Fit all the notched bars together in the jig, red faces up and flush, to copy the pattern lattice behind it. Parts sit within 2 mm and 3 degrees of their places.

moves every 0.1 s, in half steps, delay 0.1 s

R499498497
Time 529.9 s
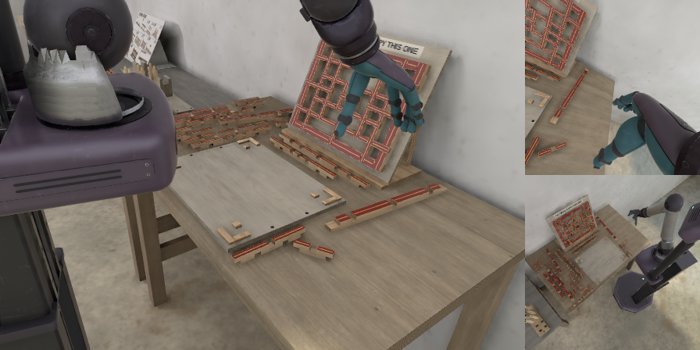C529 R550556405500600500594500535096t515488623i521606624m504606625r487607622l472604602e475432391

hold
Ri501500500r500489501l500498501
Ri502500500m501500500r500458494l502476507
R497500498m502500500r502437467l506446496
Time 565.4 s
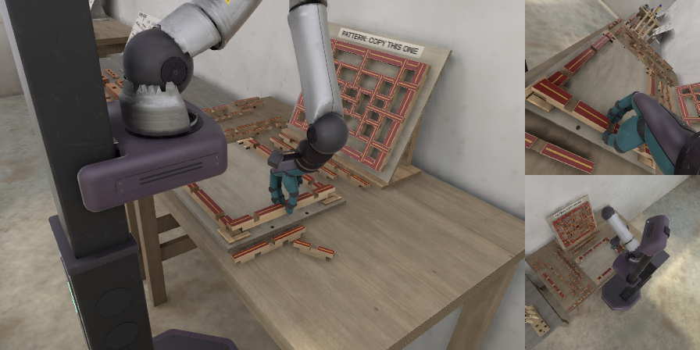C529 R519623442504600494446507584019t515527624i524560626m506561625r490543556l478542551e519497470

R494502503
R494500503
R497500501507500504500
R500502496514500508500
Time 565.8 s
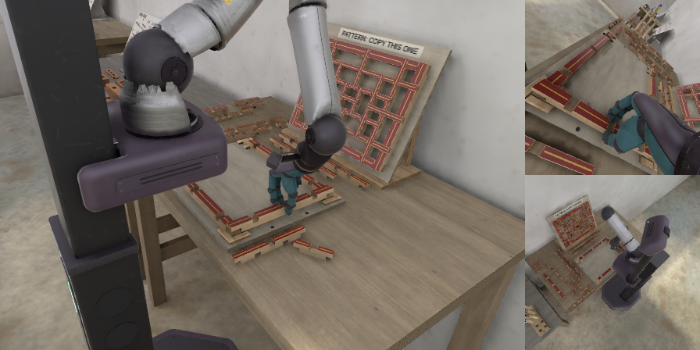C529 R518623443504600494446507584019t515527625i524560626m506561625r490543556l478542551e519498470

R503506495515500511500t503521494m500492496
R503508495511500509500
R502510497e518522492
R499508497503500502500e511518497
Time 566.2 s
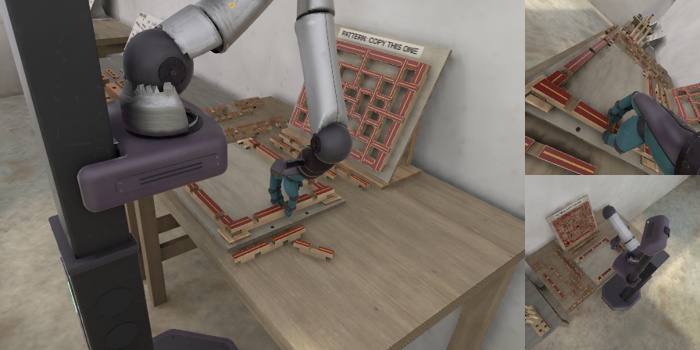C529 R518624443498600502446498584018t516527625i524560626m507561625r490543556l478542551e524501467

Re504512500
Rt502515496i499492497m499493497
R499500497t501505499i500497499m500498499
Rt500499500i500501500m500501500
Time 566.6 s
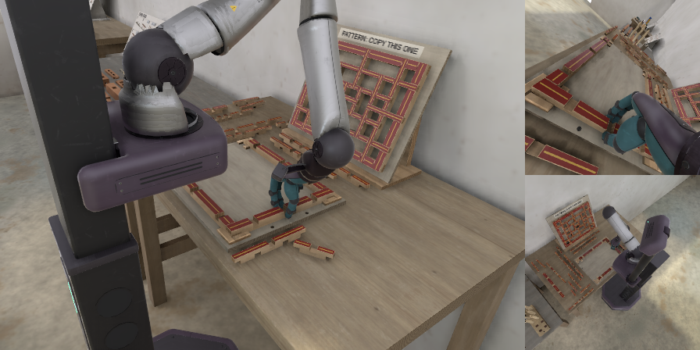C529 R518625443498600503446497584019t516526625i524561626m507561625r490543556l478542551e524502467

Rt500497500i499503500m500503500
Rt500495500i500505500m500505500
Rt500495500i500509500m500507500r500498504l500500503
Rt499495500i500507500r500499504l500499503
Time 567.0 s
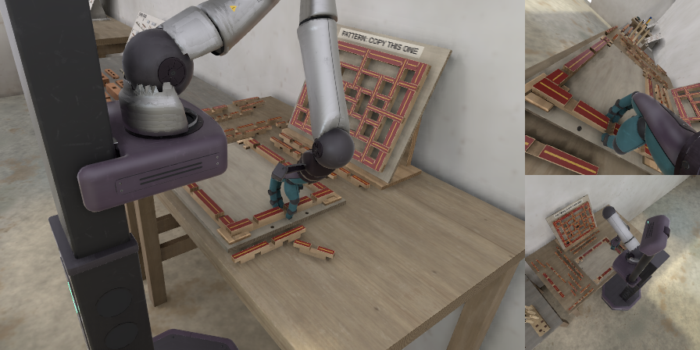C529 R518625443498600503446497584029t516523624i524567626m507567625r490542557l478541552e524502467

Ri500503500r500498507l501498506
Rr500499505
Rr500500504l500500503
Rt500499500r500500502l500500502
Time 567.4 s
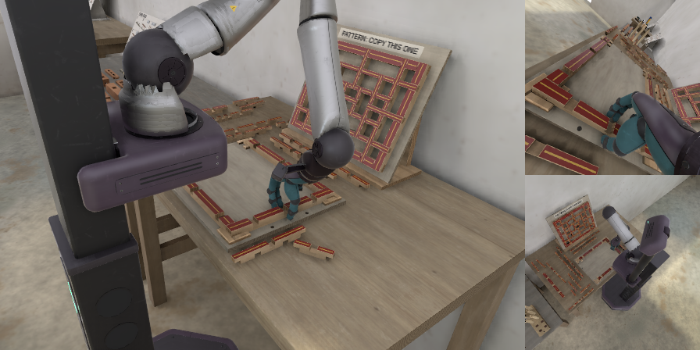C529 R518625443498600502446497584034t515520624i524570626m507570625r490541564l479540558e524502467

Rr500500502
Rt499500500
Rl500500501
Rt499501500
R497484501t500503500
R498458503
R492442530
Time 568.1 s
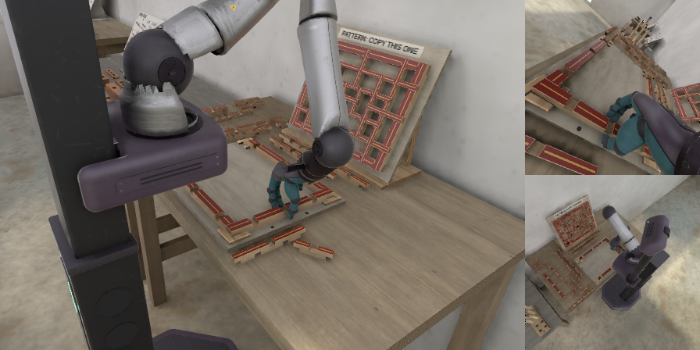C529 R518623443498600502446497584032t515523624i524570626m507570625r490540566l478540560e523500467

R481444577
R469462623
R462480651
R457490662502498501500e401464556
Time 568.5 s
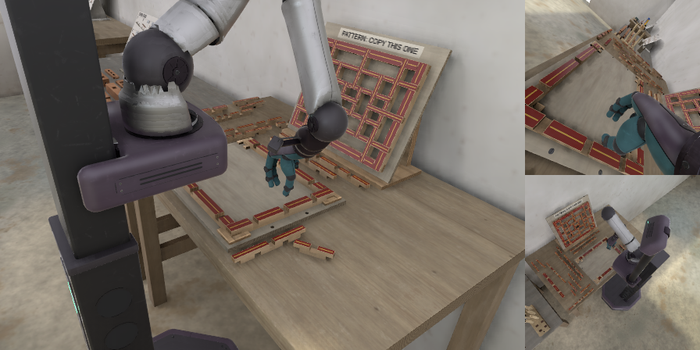C529 R515616456498600502445497584031t515523624i524570626m507570625r490540566l478540560e513492471

R456496664e404474551
R458498665e410480545
R458498665
R458498665501498498500
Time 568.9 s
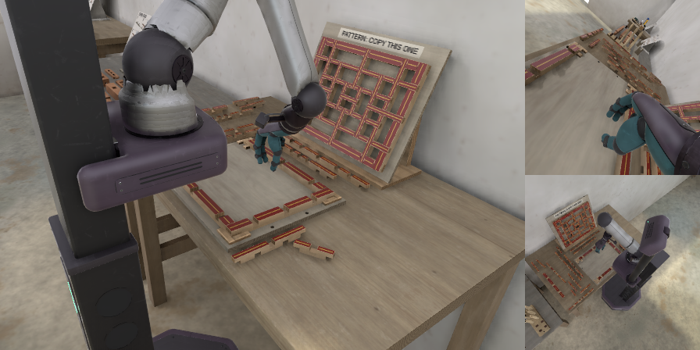C529 R508616488498600502445497583031t515523624i524570626m507570625r490540566l478540560e494486482

R458498665
R458498665
R458498665
R458498665503498499500e448524535
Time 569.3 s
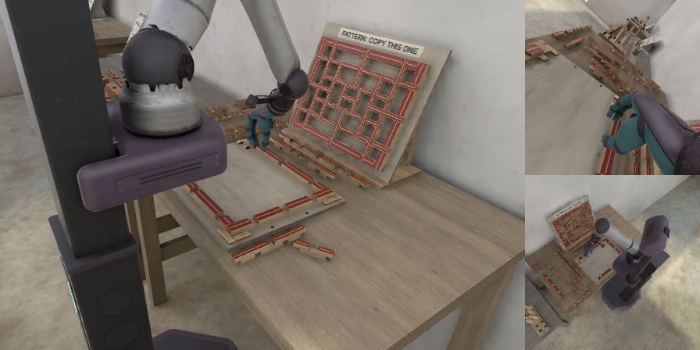C529 R501616516498600502444497583031t515523624i524570626m507570625r490540566l478540560e483486487

R459498663e449532537
R459498663
R459498663
R459498663
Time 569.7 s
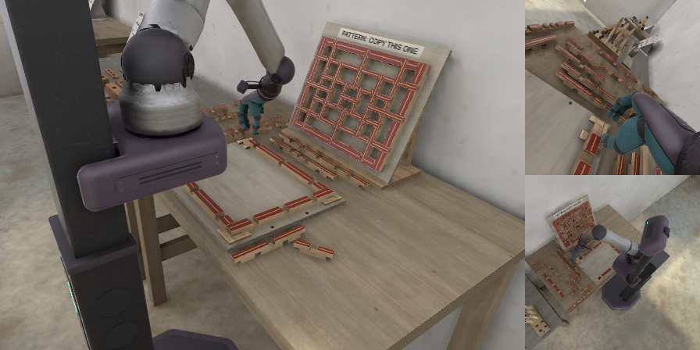C529 R494616544498600502443497582031t515523624i524570626m507570625r490540566l478540560e474492493

R460496666502498501500
R460498662
R463498656
R468498636
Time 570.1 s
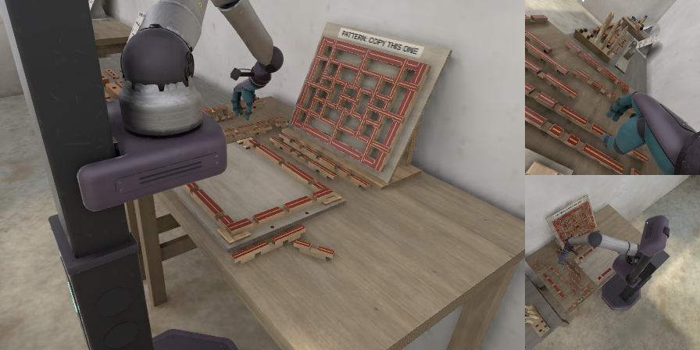C529 R488615569497600502442497582031t515523624i524570626m507570625r490540566l478540560e470500498

R473498607
R483498569
R492500534
hold
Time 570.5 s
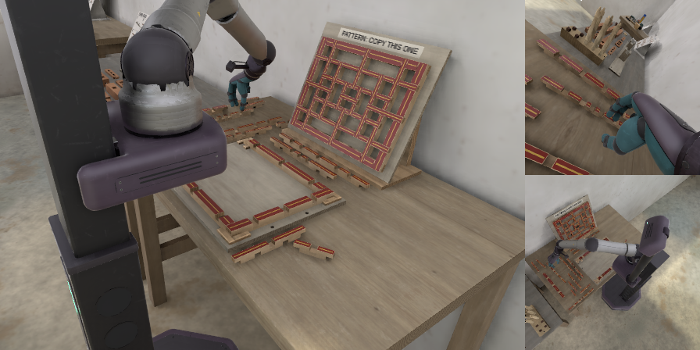C529 R484615587497600502442497582031t515523624i524570626m507570625r490540566l478540560e467513503

hold
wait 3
R502496497
R504496498
hold
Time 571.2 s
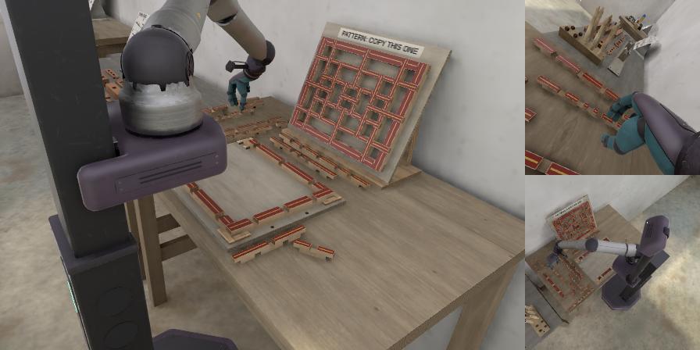C529 R484616587498600503442496582031t515523624i524570626m507570625r490540566l478540560e468514503

hold
hold
B499500500
B494505500
B484515500
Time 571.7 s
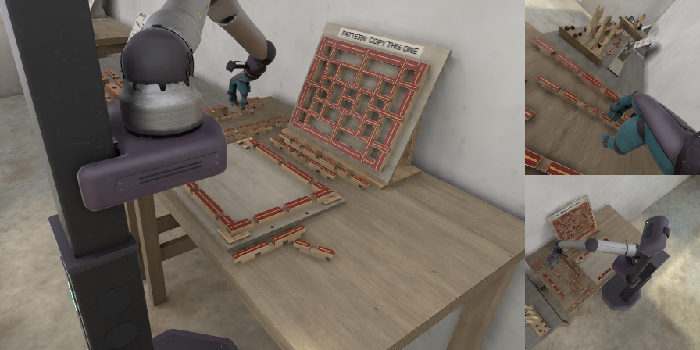C529 R484616587497600503442496582031t515523624i524570626m507570625r490540566l478540560e467514503

B473525501
B465533501
B460538501
B458540501
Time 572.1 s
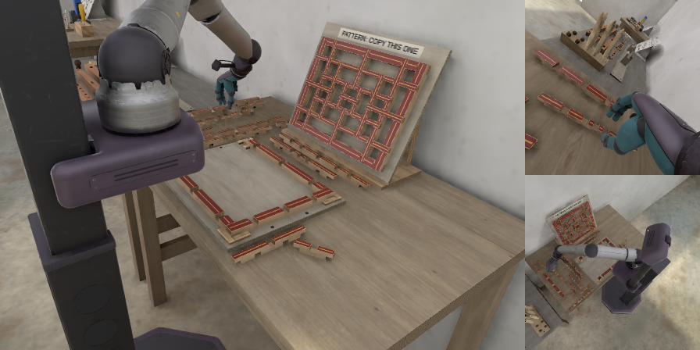C529 R466615590498600503442496582031t515523624i524570626m507570625r490540566l478540560e447513506

B459538501
B465533500
B473525500
B483515501
